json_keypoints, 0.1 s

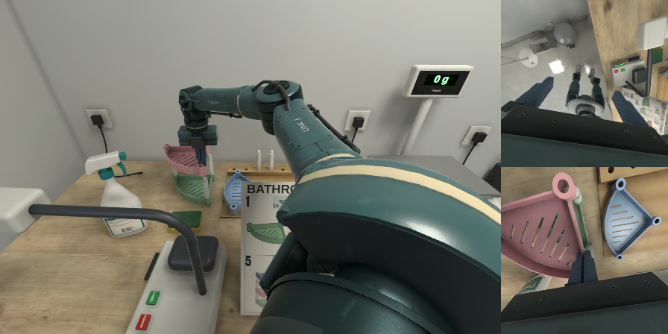R 538 -529 156, 0 0 -100, -83 -56 0, 2. L 403 106 516, 0 0 -100, 0 -100 0, 110. Base. Head -58 34. Camera 75 -76 568, 43 -70 -57, -85 -52 0
{"right": {"points": [538.4, -529.1, 276.4, 547.5, -523.3, 156.4, 529.3, -535.6, 156.4]}, "left": {"points": [402.6, 105.9, 636.4, 402.7, 40.8, 516.4, 402.6, 170.8, 516.4]}, "base": [0.0, 0.0, 0.000], "head": [-1.020, 0.601]}

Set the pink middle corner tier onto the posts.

{"right": {"points": [532.0, -534.3, 271.4, 540.4, -529.0, 151.4, 523.8, -540.1, 151.4]}, "left": {"points": [402.8, 106.1, 636.3, 402.8, 41.2, 516.3, 402.8, 171.2, 516.3]}, "head": [-1.018, 0.601]}
